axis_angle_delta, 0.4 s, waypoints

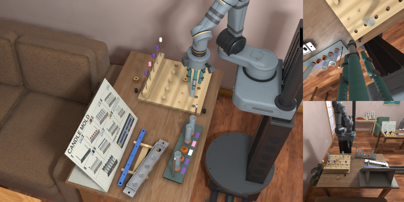R 342 96 226, 1 1 -100, 9 -100 -1, 43. Base. Camera 241 1234 1498, 16 -60 -78, -97 -25 -1

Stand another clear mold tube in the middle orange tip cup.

position: 0.9 -8.4 -2.3; rotation: 0.17 0.06 -0.98 0.5
